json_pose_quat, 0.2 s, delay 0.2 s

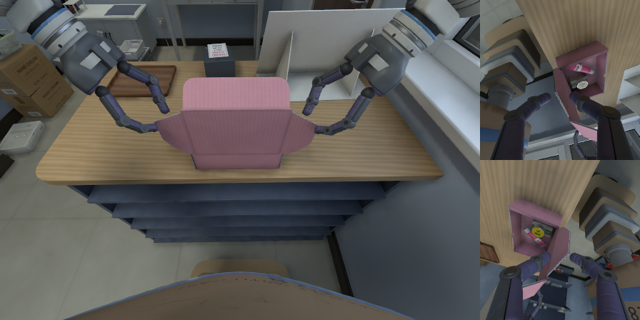R 379 -146 1056, -4 48 -87, -94 -32 -14, 30, tips 0 -23 146, 0 24 146. L 383 162 1057, -2 -48 -88, 95 -29 14, 29, tips 0 23 146, 0 -22 147. Base. Head 0 54. Camera 99 0 1311, 58 0 -82, 0 -100 0
{"right": {"position": [0.379, -0.146, 1.056], "rotation": [0.195, -0.797, 0.550, 0.157], "gripper": 0.030, "thumb": [0.000, -0.023, 0.146], "index": [0.000, 0.024, 0.146]}, "left": {"position": [0.383, 0.162, 1.057], "rotation": [0.195, 0.789, 0.562, -0.152], "gripper": 0.029, "thumb": [0.000, 0.023, 0.146], "index": [0.000, -0.022, 0.147]}, "base": [0.000, 0.000, 0.000], "head": [-0.001, 0.951]}

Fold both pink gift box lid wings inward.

{"right": {"position": [0.376, -0.137, 1.040], "rotation": [0.196, -0.797, 0.550, 0.157], "index": [0.000, 0.023, 0.146]}, "left": {"position": [0.381, 0.153, 1.041], "rotation": [0.197, 0.789, 0.562, -0.151], "gripper": 0.030, "index": [0.000, -0.023, 0.147]}}
